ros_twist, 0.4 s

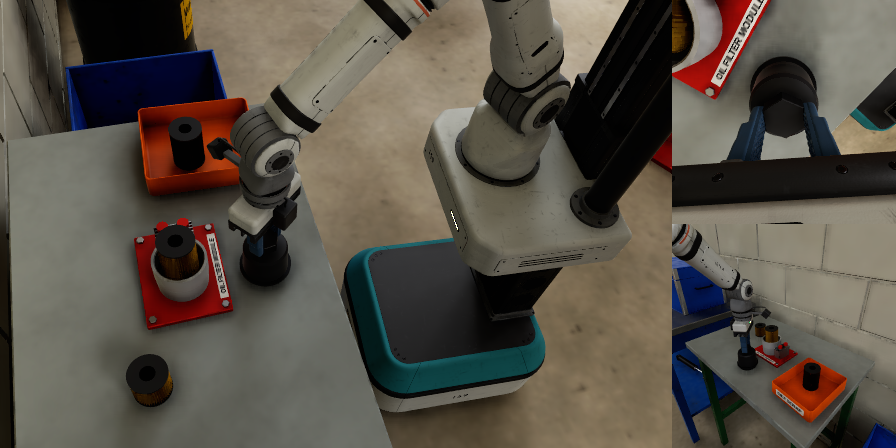R 532 177 90, 0 -1 -100, -70 -71 1, 35. Camera 605 702 906, -19 -54 -82, -98 20 10

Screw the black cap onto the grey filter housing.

twist: {linear: {x: 0.001, y: 0.000, z: 0.075}, angular: {x: 0.00, y: 0.01, z: 0.09}}
gripper: {position: 0.025}
